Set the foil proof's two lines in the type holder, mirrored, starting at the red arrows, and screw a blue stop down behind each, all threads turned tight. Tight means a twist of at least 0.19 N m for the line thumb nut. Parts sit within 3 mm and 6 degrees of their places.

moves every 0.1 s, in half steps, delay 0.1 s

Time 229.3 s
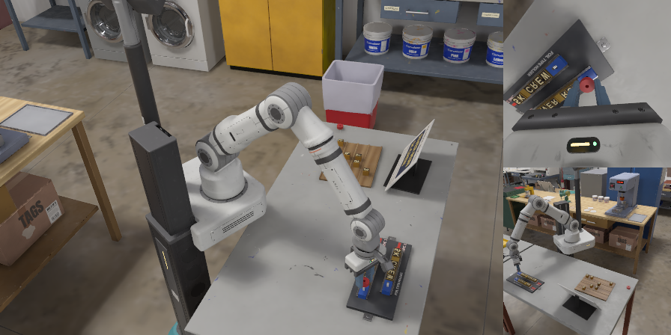C537 R560797487500600500416500446026e515668530

R500508500
R500510500
R500512500
R500512500
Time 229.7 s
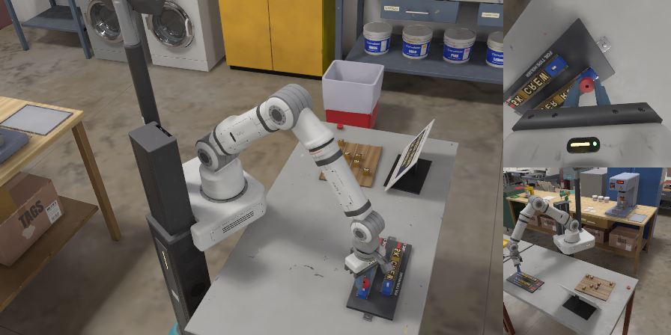C537 R560799487500600500416500446026e515669529

R500512500
R500512500
R500512500
R500510500
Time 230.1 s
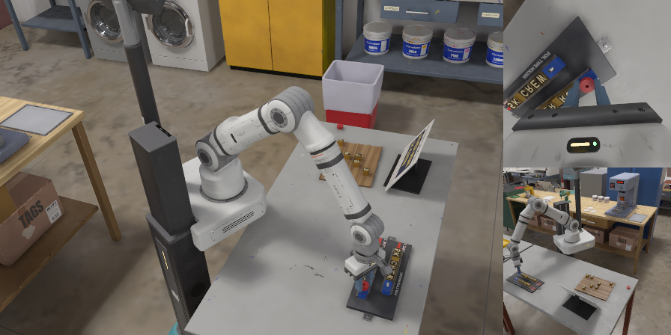C537 R560801487500600500416500446026e516671528

R500508500
R500510500
hold
R500500500
hold
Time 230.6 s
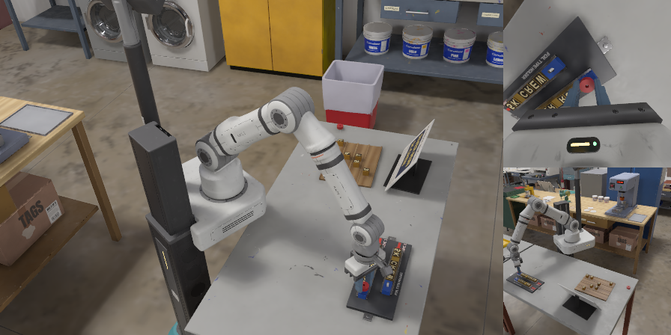C537 R560802487500600500416500446026e517671528

hold
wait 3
R500502500
R500502500500504500500
R500504500500526500500
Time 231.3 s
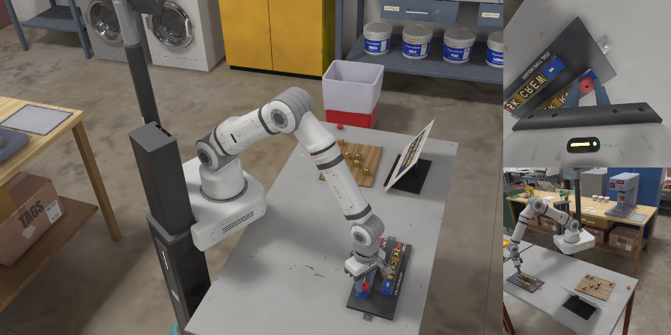C537 R560802487500600500415500447026e516671528

R500504500500554500500
R500504500500584500500
R500504500500604500500
R500504500500614500500
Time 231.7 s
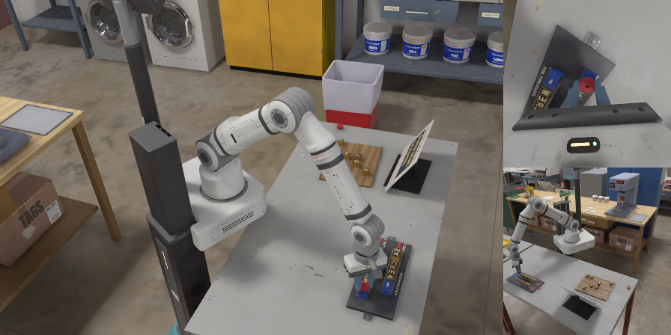C537 R560802487500600500401500487026e517671528

R500502500501614498500
R499502502501614498500
R499502502501616498500
R499502502501616498500
